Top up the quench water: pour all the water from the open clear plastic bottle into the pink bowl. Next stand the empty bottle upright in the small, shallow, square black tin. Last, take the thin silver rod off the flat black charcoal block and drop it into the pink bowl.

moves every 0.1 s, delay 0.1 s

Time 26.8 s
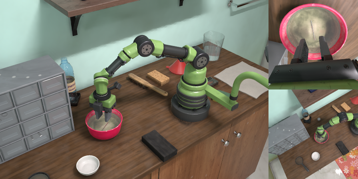C535 R466695478500600500592500460030

R500489500500500500515
R500477500
R500467500500500500514
R500459500
R500457500500500500515
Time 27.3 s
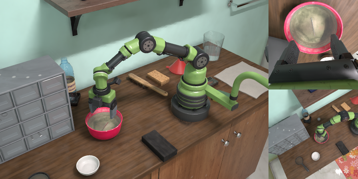C535 R466687478499600500592500460079

R501464500
R500474500
R500486500
hold
hold
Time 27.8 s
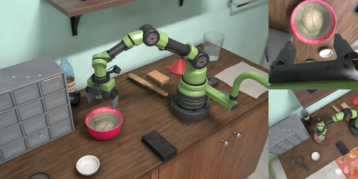C535 R466676478499600500592500460094

hold
hold
hold
hold
hold
